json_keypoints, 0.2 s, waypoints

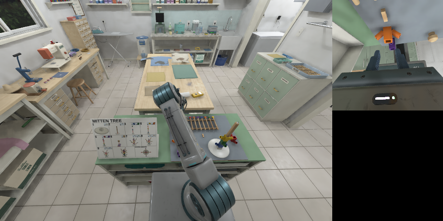R 454 59 913, -70 8 -71, -12 -99 0, 37. Base. Camera 4 150 1605, 69 -1 -72, -1 -100 0
{"arm": {"points": [538.1, 49.6, 997.5, 457.2, 87.7, 912.5, 450.5, 31.1, 912.7]}, "base": [0.0, 0.0, 0.000]}

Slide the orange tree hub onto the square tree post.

{"arm": {"points": [531.8, 50.2, 990.8, 450.8, 88.3, 905.9, 444.1, 31.7, 906.1]}}
